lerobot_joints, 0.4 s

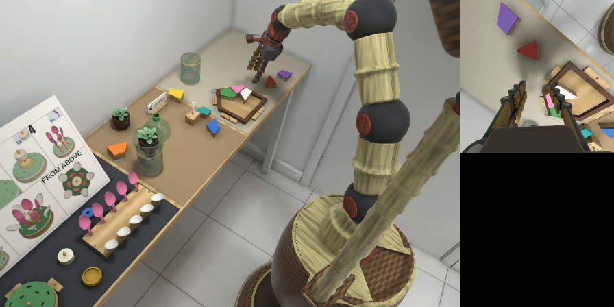R joints 23 24 12 89 10 40 95, 685 -238 87, 29 0 -96, -79 57 -24, 52. Torso joints 63. Camera -65 672 950, 44 -49 -76, -66 -75 10
{"j1.pos": 22.6, "j2.pos": 23.6, "j3.pos": 12.3, "j4.pos": 88.8, "j5.pos": 9.9, "j6.pos": 40.1, "j7.pos": 95.4, "grip.pos": 39, "t1.pos": 63.4}

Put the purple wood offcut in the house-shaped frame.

{"j1.pos": 26.3, "j2.pos": 23.5, "j3.pos": 12.7, "j4.pos": 88.5, "j5.pos": 3.2, "j6.pos": 34.8, "j7.pos": 109.8, "grip.pos": 39, "t1.pos": 63.4}
